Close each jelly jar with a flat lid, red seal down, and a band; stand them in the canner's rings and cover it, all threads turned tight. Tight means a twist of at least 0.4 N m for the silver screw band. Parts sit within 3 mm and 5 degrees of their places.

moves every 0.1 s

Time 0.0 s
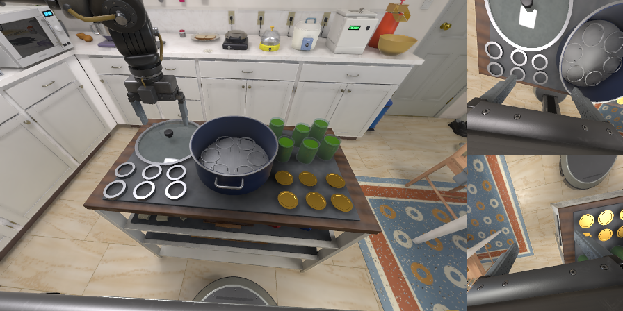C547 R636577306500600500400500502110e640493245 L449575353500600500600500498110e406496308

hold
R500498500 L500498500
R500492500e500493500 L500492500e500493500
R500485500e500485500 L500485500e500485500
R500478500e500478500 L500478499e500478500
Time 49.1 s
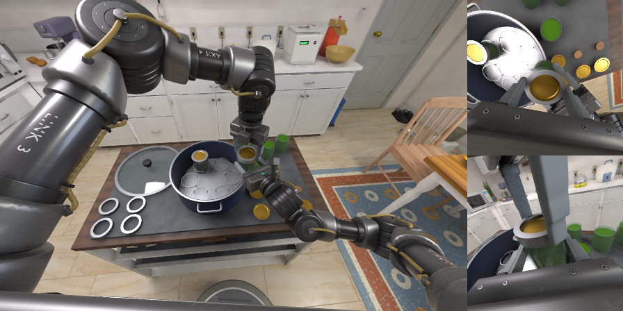C547 R509618356451520584586500551069e608616291 L510609354500600500583500444072e459519324

R499496498500479500500 L501501498500559501500
R499497498500479500500 L500501498500559501500e508487492
R498497498500479500500 L500501499499559501500
R498497498500480500500 L500501499499558501500e506495496
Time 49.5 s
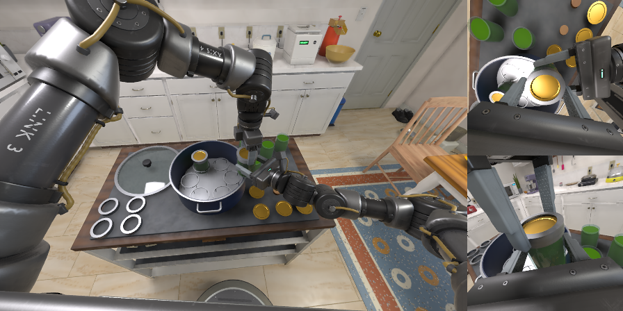C547 R508618355428521566568500573069e621600296 L510609353500600500516500401072e461513321

R499496498500480500500 L500501499500558501500e503500499
R499497498500480500500 L500501499500558501500e501501500
R499497498500479500500 L500501499500558501500
R499497499500480500500 L500501500500557500500e502499499
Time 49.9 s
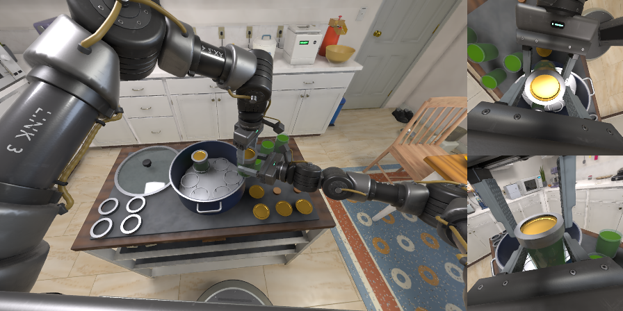C547 R507618354412521543544500590069e625590299 L510609353500600500439500421072e461513321

R500497498500480500500 L500501499500558500500e500502501
R499497498500480500500 L500501499500558500500e499504502
R499497499500480501500 L499501500500558501500e501501500
R499497498500480501500 L499501500500557501500e501501500
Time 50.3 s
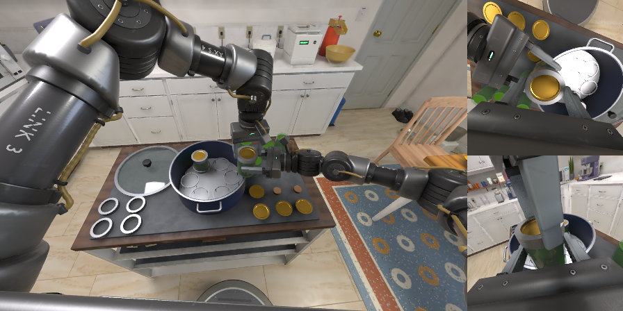C547 R507617354404521516516500599069e623584304 L510609353500600500400500490072e461513321

R500497498500480501500 L500500499500557500500e500501501
R500497498500480500500 L499500499499558500500e499501501
R500498498500480500500 L499501499499558500500e500501501
R499498498500480500500 L499501500499557500500e499502501
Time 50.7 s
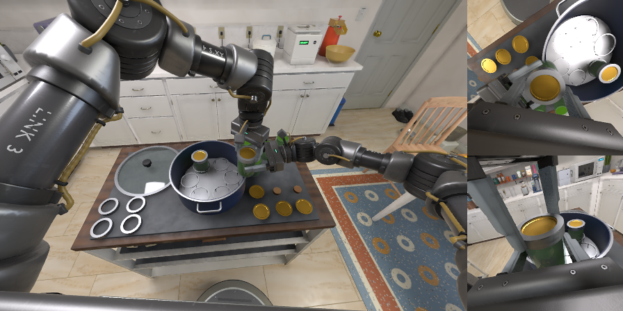C547 R507617353403521488487500599069e615579312 L510609353500600500424500565072e461513321

R500498498500480500500 L499501499500557500500e499502501
R500498498500480500500 L499501499500558500500e500500500
R500498498500480500500 L499501499500558501500e501500500
R500498497500480500500 L499501499499558501500e501501500
